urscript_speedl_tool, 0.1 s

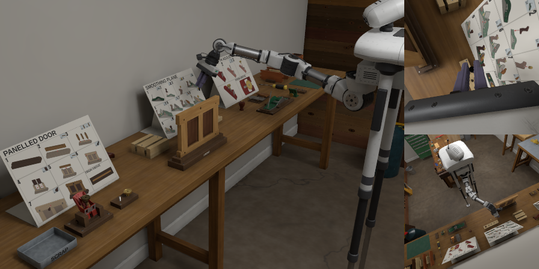R -18 664 2130, -46 88 -8, -67 -29 68, 10. Base. Camera 931, 0 41 91, 100 0 0

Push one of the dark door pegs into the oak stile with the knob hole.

speedl(in_tool([0.185, -0.083, -0.090, 0.01, -0.52, -1.13]), a=5)
rq_move(255)
set_base([0.000, 0.000, 0.00])
